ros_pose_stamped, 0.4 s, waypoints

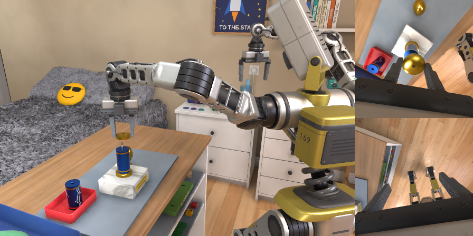R 402 29 326, 0 0 -100, 0 -100 0, 110. L 139 625 215, 0 -1 -100, -16 -99 1, 49. Base. Camera -721 622 568, 92 -20 -34, -21 -98 0
right_pose: {position: {x: 0.4023, y: 0.0294, z: 0.3258}, orientation: {x: -1.000, y: 0.000, z: 0.000, w: 0.000}}
right_gripper: {position: 0.1100}
left_pose: {position: {x: 0.1393, y: 0.6247, z: 0.2153}, orientation: {x: 0.997, y: -0.082, z: 0.001, w: 0.003}}
left_gripper: {position: 0.0489}
base: {forward: 0.0000, left: 0.0000, turn_left: 0.000}

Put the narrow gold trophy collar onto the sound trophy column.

right_pose: {position: {x: 0.4024, y: 0.0293, z: 0.3258}, orientation: {x: -1.000, y: 0.000, z: 0.000, w: 0.000}}
left_pose: {position: {x: 0.1357, y: 0.6307, z: 0.2067}, orientation: {x: 0.997, y: -0.083, z: 0.001, w: 0.001}}
left_gripper: {position: 0.0389}
